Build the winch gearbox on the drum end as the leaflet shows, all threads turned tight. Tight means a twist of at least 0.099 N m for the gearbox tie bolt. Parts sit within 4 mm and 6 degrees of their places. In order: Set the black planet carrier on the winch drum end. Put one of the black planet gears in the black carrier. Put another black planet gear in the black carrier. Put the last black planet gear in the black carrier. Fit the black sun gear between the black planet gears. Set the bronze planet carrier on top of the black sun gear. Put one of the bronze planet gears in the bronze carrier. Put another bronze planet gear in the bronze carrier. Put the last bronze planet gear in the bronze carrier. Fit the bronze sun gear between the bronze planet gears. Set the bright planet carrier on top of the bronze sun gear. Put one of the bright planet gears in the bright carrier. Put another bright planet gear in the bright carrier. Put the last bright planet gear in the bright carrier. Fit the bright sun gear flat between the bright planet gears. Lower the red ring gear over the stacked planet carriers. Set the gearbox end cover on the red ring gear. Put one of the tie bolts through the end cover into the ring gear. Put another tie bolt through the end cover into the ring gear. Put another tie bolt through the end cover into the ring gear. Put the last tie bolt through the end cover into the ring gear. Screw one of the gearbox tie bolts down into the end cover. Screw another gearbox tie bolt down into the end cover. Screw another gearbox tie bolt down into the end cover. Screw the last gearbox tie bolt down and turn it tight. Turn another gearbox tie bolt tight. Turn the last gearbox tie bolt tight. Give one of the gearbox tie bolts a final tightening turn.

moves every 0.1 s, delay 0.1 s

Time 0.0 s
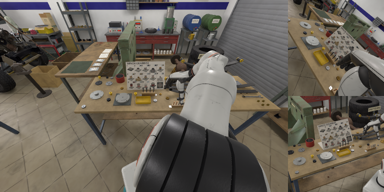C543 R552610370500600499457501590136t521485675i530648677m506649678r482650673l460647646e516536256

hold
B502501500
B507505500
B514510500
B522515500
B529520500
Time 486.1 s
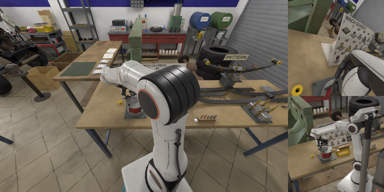C543 R476637392500600500570500572006t523545656i526583657m509562605r486557594l470555585e515536287

R498499486t501503499
R504499487t499500500
R507500487t499498501i500498499
R509501491i500497498
R510501500t500499500i500496498
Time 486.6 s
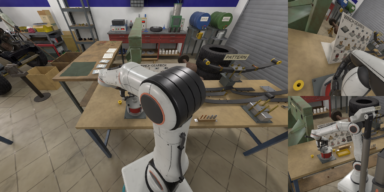C543 R476637386500600500570499572002t525551654i525587658m509562605r486557594l470555585e517535284

R509500509i500496499
R504499513i500499500
R498499512
R495499512i500501500
R494500509t503505499
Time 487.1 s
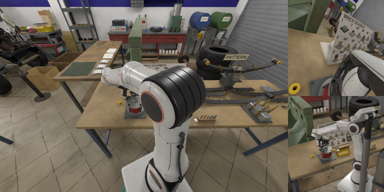C543 R478637390500600500570500572005t522546655i526583656m509562605r486557594l470555585e517535286

R493501502
R495500495t503508498
R502500491
R506499491t500500499
R505499495t499499500
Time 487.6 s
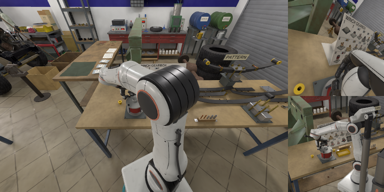C543 R476637390500600500570500572000t526551654i526584656m509562605r486557594l470555585e516535286

hold
hold
hold
R501499500500493500500t500497500i500502500
R501499500500486500500
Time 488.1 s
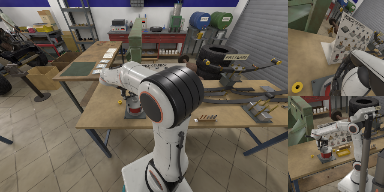C543 R477637389500600500569500572001t525550654i526584656m509562605r486557594l470555585e517535285

R502499500501484500500
R502499500501484500500
R501499500500484501500
R501499500500484501500
R501499499501484501500
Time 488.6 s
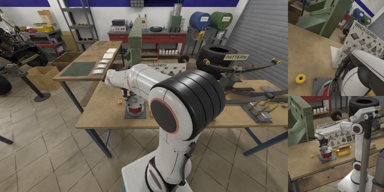C543 R477637389500600499544500590005t525548654i526585656m509562605r486557594l470555585e521534279

R501499500501485500500
R501499500501485500500
R501499500500485501500
R502498500500491501500
hold
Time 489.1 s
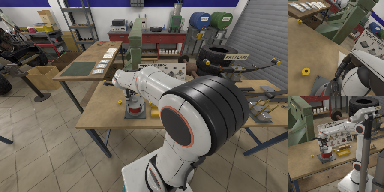C543 R477637389500600500517500599004t525548654i526585656m509562605r486557594l470555585e525534274

hold
R500500500501500500500t500504500i500498500
Rt500506500i500496500
Ri500496500
R501499499t500499500i500495500
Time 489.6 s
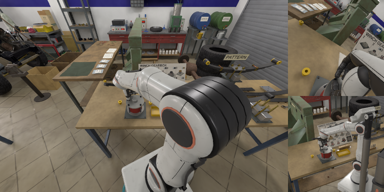C543 R477637389500600501516499599000t524551655i526583656m509562605r486557594l470555585e526533273

Ri500495500
Rt500500499i500500499
Rt500508497i501494496m500500498r500500498l500501498
Rt502515494i503488493m500499495r500500496l501500496
Rt502515493i503486493r500500496l501501496
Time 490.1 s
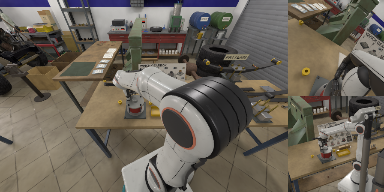C543 R477637389500600501516499599000t524552654i526580655m509562604r486557593l470556583e526533273

R500500498t502510495i502491495m500500495r500500496l501501496
R498500497499501500500t501510495i501490495m500500495r499500496l501501496
R498501496499507500500t501512494i501488494r499500496
R498501497500514500500t502513493i502485492m500500496r500501496l500501497
R498501497500518500500t503514493i503484491m500500496r500501496l500501497
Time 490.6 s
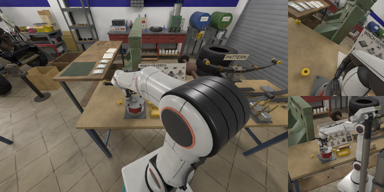C543 R477637389500600500520500598000t524554653i526581656m509561596r486557586l470557578e525534273

R498501498500518500500t503515492i504483490m500500496r500501496l500501497
R498501498500517500500m500501497l500501497
R497501498499518500500m500502498r499502498
R497501499499518500500m500502498r499502498l500501499
R497501499499518500500
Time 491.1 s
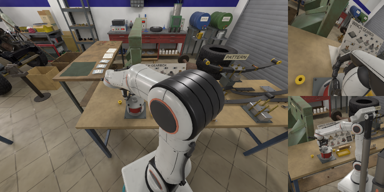C543 R476637388499600500555500584000t523555653i536579656m509563590r486559581l469559573e521534279

R497501500499517499500t505515492i493484489m500501499r500502499
R497501500499517499500
R499501500500518499500t507517492i493483490r500502499
R501500501500518500500t504515493i495493498
R503501500499518500500i497491496
